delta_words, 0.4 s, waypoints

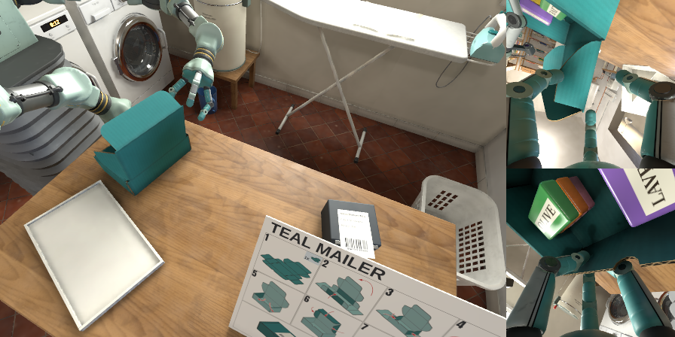R -318 597 579, 39 86 33, -90 28 33, 0, tips 0 -10 146, 2 4 146, -7 1 146. L -160 492 557, -20 37 -91, 66 74 16, 79, tips 0 47 147, 42 -25 146, -40 -23 146. Base. Camera 1466, 4 81 58, 100 -5 0

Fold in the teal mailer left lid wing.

R left 1 down 8 away 1 ccw 1 open 32t500524486i470479470m530486474 L left 19 down 2 near 14 tipnear 1 ccw 5 tipright 1 close 1t500500500i497503500m500500500 B500500500
